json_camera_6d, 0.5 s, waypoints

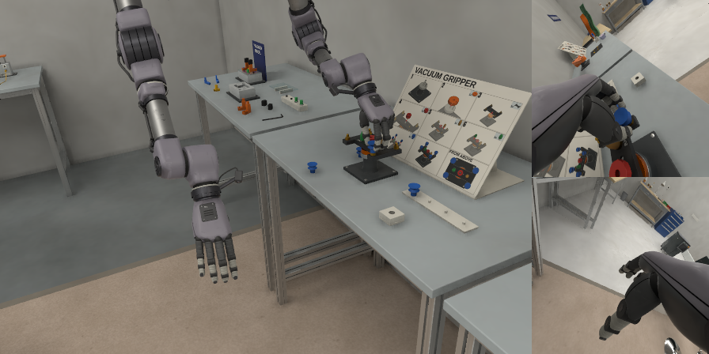R -90 181 973, 8 89 46, 23 43 -87, 96, tips 15 -12 123, 26 105 124, 5 106 125, -16 106 122, -40 102 103. L 303 -94 1244, 10 90 42, -38 -36 85, 33, tips 15 -22 124, 23 -71 126, 5 -70 125, -12 -41 58, -28 -39 53. Base. Camera 640, -8 -89 -46
{"right": {"position": [-0.090, 0.181, 0.973], "rotation": [0.969, -0.179, 0.171, 0.233, 0.429, -0.873], "gripper": 0.096, "thumb": [0.015, -0.012, 0.123], "index": [0.026, 0.105, 0.124], "middle": [0.005, 0.106, 0.125], "ring": [-0.016, 0.106, 0.122], "little": [-0.040, 0.102, 0.103]}, "left": {"position": [0.303, -0.094, 1.244], "rotation": [-0.919, 0.250, -0.304, -0.379, -0.359, 0.853], "gripper": 0.033, "thumb": [0.015, -0.022, 0.124], "index": [0.023, -0.071, 0.126], "middle": [0.005, -0.070, 0.125], "ring": [-0.012, -0.041, 0.058], "little": [-0.028, -0.039, 0.053]}, "base": [0.000, 0.000, 0.000]}

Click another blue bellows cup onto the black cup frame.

{"right": {"position": [-0.089, 0.181, 0.972], "rotation": [0.969, -0.179, 0.171, 0.233, 0.429, -0.873], "gripper": 0.096, "thumb": [0.015, -0.012, 0.123], "index": [0.026, 0.105, 0.124], "middle": [0.005, 0.106, 0.125], "ring": [-0.016, 0.106, 0.122], "little": [-0.040, 0.102, 0.103]}, "left": {"position": [0.306, -0.114, 1.228], "rotation": [-0.919, 0.249, -0.304, -0.379, -0.358, 0.853], "gripper": 0.056, "thumb": [0.015, -0.012, 0.124], "index": [0.024, -0.081, 0.125], "middle": [0.005, -0.082, 0.125], "ring": [-0.012, -0.040, 0.065], "little": [-0.027, -0.038, 0.059]}, "base": [0.000, 0.000, 0.000]}
